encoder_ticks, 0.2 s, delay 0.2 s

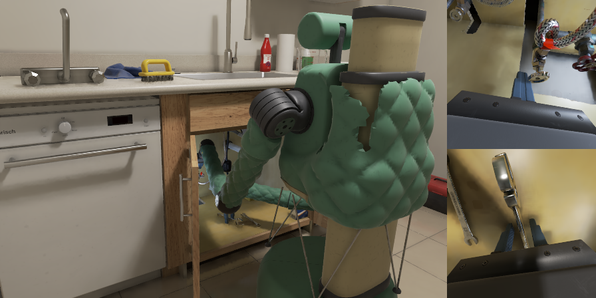R joints 18 4 -39 84 16 -99 27, 650 36 14, -7 -2 -100, -20 98 -1, 34. L joints 32 -2 -17 77 0 -70 9, 980 52 232, 61 -7 -79, 15 99 2, 0. Torso joints 284. Base. Camera -735 931 906, 82 -50 -28, -52 -85 1
2250,2097,1607,3003,2224,921,2354,34,2410,2025,1855,2926,2052,1248,2153,0,284,0,0,2048

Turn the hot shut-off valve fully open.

2250,2097,1607,3003,2224,921,2354,34,2421,2026,1863,2906,2046,1254,2161,0,284,0,0,2048
